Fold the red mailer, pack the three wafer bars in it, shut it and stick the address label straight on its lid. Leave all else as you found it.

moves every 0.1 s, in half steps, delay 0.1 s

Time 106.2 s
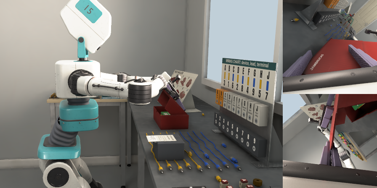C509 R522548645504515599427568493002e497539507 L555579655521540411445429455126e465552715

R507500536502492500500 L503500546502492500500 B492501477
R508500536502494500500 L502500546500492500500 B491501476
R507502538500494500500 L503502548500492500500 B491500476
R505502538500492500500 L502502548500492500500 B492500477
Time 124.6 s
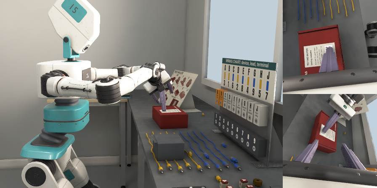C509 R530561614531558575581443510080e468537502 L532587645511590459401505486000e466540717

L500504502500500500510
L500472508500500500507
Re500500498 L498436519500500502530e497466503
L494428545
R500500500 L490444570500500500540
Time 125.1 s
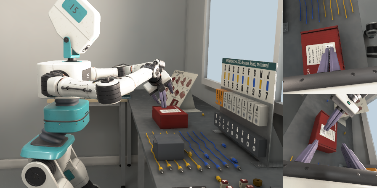C509 R530561615531558575581443510080e468537502 L532581647511590458401505486010e465537718

L489456585500500500540
L490458587500500500540
L489458583500500500534
L489460577
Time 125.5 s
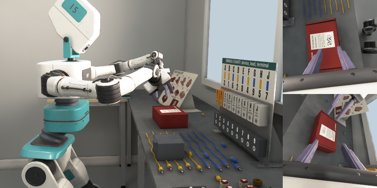C509 R530561615531558575581443510080e468537502 L530570664511590458401505486050e459533724

L493476549
L498494517
hold
hold
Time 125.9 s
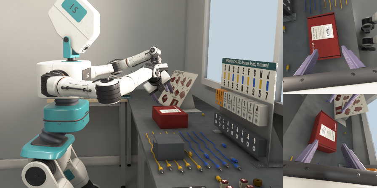C509 R530561615531558575581443510080e468537502 L528564675511590458401505486080e455531727

hold
hold
hold
hold
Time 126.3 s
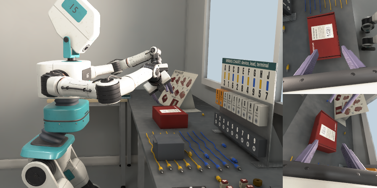C509 R530561615531558575581443510080e468537502 L528565675511590458401505486080e455531727

hold
hold
hold
hold
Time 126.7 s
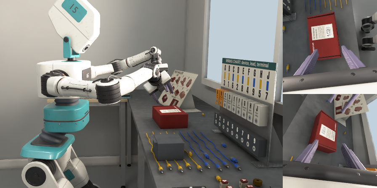C509 R530561615531558575581443510080e468537502 L528565675511590458401505486080e455531727

done
